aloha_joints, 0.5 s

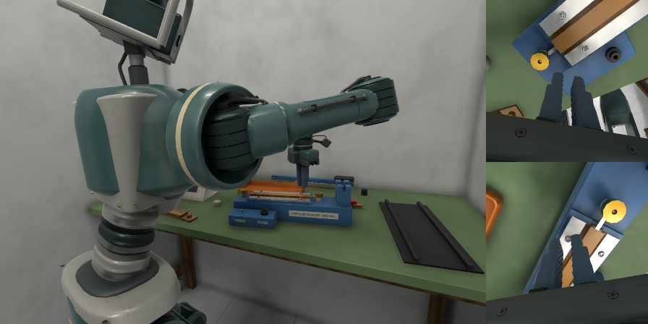R joints 100 32 -106 93 -82 78 84, 490 -133 115, 0 0 -100, -43 -90 -1, 12. L joints 104 17 -102 110 -79 78 -115, 361 5 142, 0 0 -100, -43 -90 0, 11. Torso joints 361. Base. Camera -244 -515 391, 73 64 -23, 65 -76 -6
[1.820, 0.295, -1.776, 1.917, -1.387, 1.369, -2.007, 0.10, 1.747, 0.556, -1.855, 1.619, -1.429, 1.370, 1.473, 0.11, 0.361, 0.000, 0.000, 0.000]

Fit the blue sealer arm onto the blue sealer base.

[1.898, 0.422, -1.708, 2.024, -1.298, 1.444, -2.023, 0.10, 1.747, 0.555, -1.855, 1.619, -1.429, 1.371, 1.473, 0.11, 0.361, 0.000, 0.000, 0.000]
